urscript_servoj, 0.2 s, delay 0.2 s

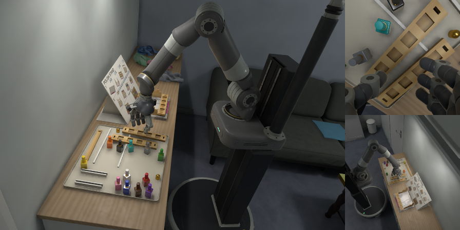R joints -9 33 -25 122 19 34 16, 507 -98 892, 3 0 -100, 48 -88 2, 51, tips 0 -39 176, 30 36 178, 0 36 178, -30 36 178. Torso joints 797. Base. Camera 558 920 1687, -16 -81 -57, -99 10 13
servoj([-0.1547, 0.5721, -0.4281, 2.1251, 0.3395, 0.5848, 0.2775])
rq_move(169)
set_thumb([0.000, -0.039, 0.176])
set_index([0.030, 0.036, 0.178])
set_middle([0.000, 0.036, 0.178])
set_ring([-0.030, 0.036, 0.178])
set_torso([0.797])
set_base([0.000, 0.000, 0.0000])

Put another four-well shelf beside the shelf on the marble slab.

servoj([-0.2945, 0.6456, -0.5228, 2.1263, 0.5261, 0.5529, 0.6833])
set_index([0.030, 0.037, 0.178])
